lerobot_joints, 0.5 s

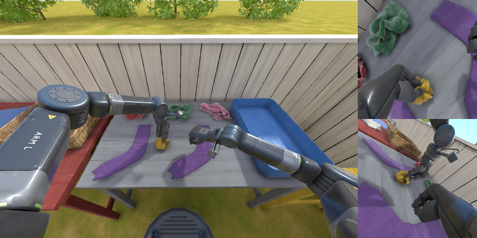R joints 47 47 -64 114 51 -43 11, 449 -74 852, 15 19 -97, 60 76 24, 0, tips 12 44 121, 21 50 126, 4 51 126, -13 51 122, -28 53 109. L joints 95 17 -120 75 100 -61 43, 490 83 823, -55 11 -83, -81 17 56, 0, tips 16 -37 125, 22 -53 126, 5 -53 125, -12 -47 122, -27 -49 109. Torso joints 294. Base. Head 0 43. Camera 95 -1 1386, 70 0 -71, 0 -100 0
{"right_j1.pos": 47.3, "right_j2.pos": 46.8, "right_j3.pos": -64.1, "right_j4.pos": 113.6, "right_j5.pos": 50.7, "right_j6.pos": -42.6, "right_j7.pos": 11.1, "right_grip.pos": 0, "right_thumb_x.pos": 12.0, "right_thumb_y.pos": 43.9, "right_thumb_z.pos": 121.1, "right_index_x.pos": 21.3, "right_index_y.pos": 50.4, "right_index_z.pos": 125.6, "right_middle_x.pos": 3.5, "right_middle_y.pos": 51.4, "right_middle_z.pos": 125.7, "right_ring_x.pos": -12.7, "right_ring_y.pos": 50.7, "right_ring_z.pos": 121.8, "right_little_x.pos": -27.6, "right_little_y.pos": 53.1, "right_little_z.pos": 109.0, "left_j1.pos": 95.4, "left_j2.pos": 16.9, "left_j3.pos": -120.4, "left_j4.pos": 74.7, "left_j5.pos": 99.7, "left_j6.pos": -60.5, "left_j7.pos": 43.4, "left_grip.pos": 1, "left_thumb_x.pos": 15.7, "left_thumb_y.pos": -37.4, "left_thumb_z.pos": 124.8, "left_index_x.pos": 21.7, "left_index_y.pos": -53.1, "left_index_z.pos": 126.5, "left_middle_x.pos": 5.2, "left_middle_y.pos": -52.6, "left_middle_z.pos": 125.2, "left_ring_x.pos": -12.5, "left_ring_y.pos": -47.4, "left_ring_z.pos": 122.0, "left_little_x.pos": -27.2, "left_little_y.pos": -48.5, "left_little_z.pos": 109.0, "t1.pos": 293.5, "forward.pos": 0.0, "left.pos": 0.0, "turn_left.pos": 0.0, "pan.pos": 0.0, "tilt.pos": 43.0}

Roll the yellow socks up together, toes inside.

{"right_j1.pos": 47.3, "right_j2.pos": 46.8, "right_j3.pos": -64.1, "right_j4.pos": 113.6, "right_j5.pos": 50.7, "right_j6.pos": -42.6, "right_j7.pos": 11.1, "right_grip.pos": 0, "right_thumb_x.pos": 12.1, "right_thumb_y.pos": 45.0, "right_thumb_z.pos": 121.2, "right_index_x.pos": 21.8, "right_index_y.pos": 48.3, "right_index_z.pos": 124.5, "right_middle_x.pos": 4.0, "right_middle_y.pos": 49.9, "right_middle_z.pos": 124.9, "right_ring_x.pos": -12.7, "right_ring_y.pos": 50.8, "right_ring_z.pos": 121.8, "right_little_x.pos": -27.5, "right_little_y.pos": 52.7, "right_little_z.pos": 108.7, "left_j1.pos": 96.8, "left_j2.pos": 19.1, "left_j3.pos": -123.1, "left_j4.pos": 80.9, "left_j5.pos": 88.0, "left_j6.pos": -51.2, "left_j7.pos": 54.4, "left_grip.pos": 0, "left_thumb_x.pos": 19.8, "left_thumb_y.pos": -73.8, "left_thumb_z.pos": 106.2, "left_index_x.pos": 19.3, "left_index_y.pos": -30.5, "left_index_z.pos": 116.2, "left_middle_x.pos": 4.7, "left_middle_y.pos": -43.4, "left_middle_z.pos": 120.3, "left_ring_x.pos": -12.4, "left_ring_y.pos": -47.6, "left_ring_z.pos": 121.9, "left_little_x.pos": -27.2, "left_little_y.pos": -48.5, "left_little_z.pos": 109.0, "t1.pos": 293.5, "forward.pos": 0.1, "left.pos": 0.0, "turn_left.pos": 0.0, "pan.pos": -0.1, "tilt.pos": 43.0}
